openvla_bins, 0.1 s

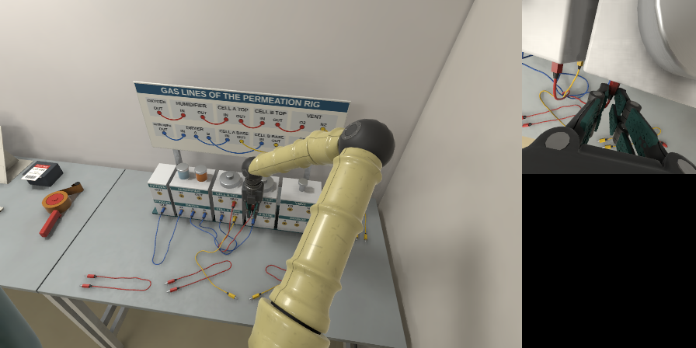R -35 154 1181, -4 75 66, 99 10 -6, 13. Camera 1945, 3 -73 -68

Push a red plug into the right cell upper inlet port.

128 126 130 128 128 128 16
